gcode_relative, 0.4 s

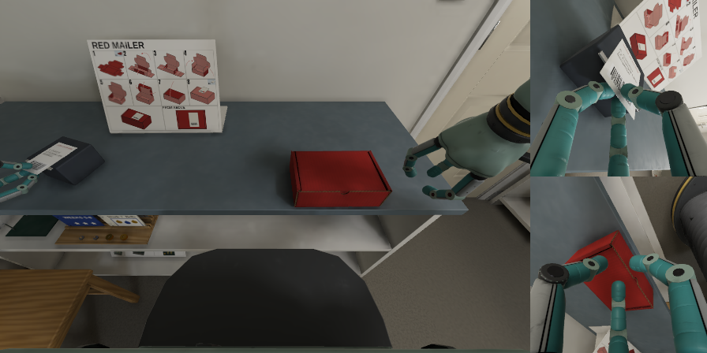R 355 -307 976, 26 0 -97, -48 86 -13, 30, tips 0 -23 146, 20 11 147, -20 11 147. L 462 629 876, 91 -32 -26, 24 -9 97, 8, tips 0 11 147, 11 -7 147, -9 -6 147. Base. Head 0 49. Camera 101 1 1267, 66 0 -75, 0 -100 0

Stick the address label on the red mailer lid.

T1 G91 G1 X0.0 Y0.0 Z0.0 A0.0 B0.0 C0.0 S30.0
T2 G91 G1 X0.0 Y0.0 Z0.0 A0.0 B0.0 C0.0 S0.0
T2 M100 (thumb) 0.0 -2.2 -0.5
T2 M100 (index) -4.2 2.2 0.2
T2 M100 (middle) 2.9 1.5 -1.2
